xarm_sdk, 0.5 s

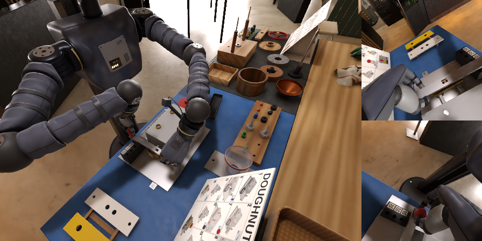R 333 -182 107, 21 -3 -98, -98 0 -21, 8, tips 15 31 124, 16 63 125, 7 45 62, -11 43 56, -22 42 51. L 521 -170 81, -22 4 -98, -4 100 5, 8, tips 16 -31 124, 15 -63 125, 7 -45 63, -10 -43 56, -22 -42 51. Base. Camera 762 -371 625, -43 50 -75, 80 60 -5
right.set_servo_cartesian([333.0, -182.0, 106.6, -168.0, -1.5, -90.4])
right.set_gripper_position(70)
right.move_thumb(14.8, 31.3, 124.2)
right.move_index(16.1, 62.9, 124.7)
right.move_middle(6.7, 45.5, 62.3)
right.move_ring(-10.5, 42.9, 56.1)
right.move_little(-22.2, 42.2, 50.8)
left.set_servo_cartesian([521.1, -170.0, 80.6, 177.0, -12.5, -177.2])
left.set_gripper_position(72)
left.move_thumb(15.5, -30.9, 123.9)
left.move_index(15.3, -62.7, 124.9)
left.move_middle(7.0, -45.3, 62.8)
left.move_ring(-10.4, -43.1, 56.2)
left.move_little(-21.7, -41.7, 51.0)
base.move(0.0, 0.0, 0.0)

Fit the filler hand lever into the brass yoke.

right.set_servo_cartesian([332.5, -183.0, 105.6, -167.5, -1.5, -90.5])
right.set_gripper_position(0)
right.move_thumb(20.9, 60.3, 111.2)
right.move_index(19.3, 39.9, 115.6)
right.move_ring(-10.3, 42.7, 56.0)
right.move_little(-21.8, 42.2, 50.7)
left.set_servo_cartesian([520.1, -171.3, 77.7, 177.1, -12.4, -177.2])
left.set_gripper_position(0)
left.move_thumb(17.7, -43.7, 119.9)
left.move_index(17.2, -50.3, 121.0)
left.move_middle(6.9, -45.0, 63.3)
left.move_ring(-10.8, -42.6, 55.7)
left.move_little(-20.8, -40.9, 51.7)
base.move(0.1, 0.0, 0.0)
